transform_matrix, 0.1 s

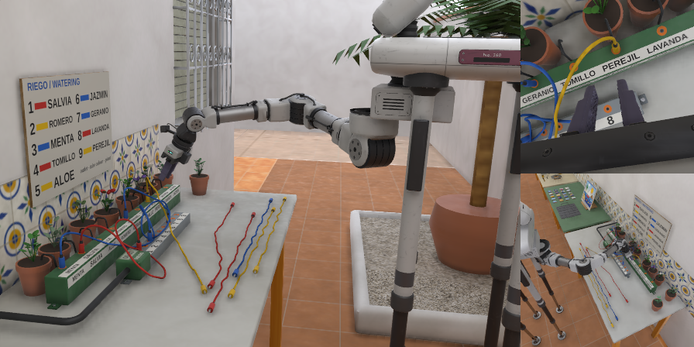R 918 -46 177, 49 1 -87, 1 -100 0, 26. Base. Camera 89 1435 592, 31 -92 -23, -95 -32 2
matrix: 0.874 0.011 0.486 0.918 0.009 -1.000 0.005 -0.046 0.486 0.000 -0.874 0.177; gripper: 0.026
base: 0.000 0.000 0.000

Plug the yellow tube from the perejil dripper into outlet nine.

matrix: 0.927 -0.095 0.363 0.888 -0.088 -0.996 -0.036 -0.012 0.364 0.002 -0.931 0.192
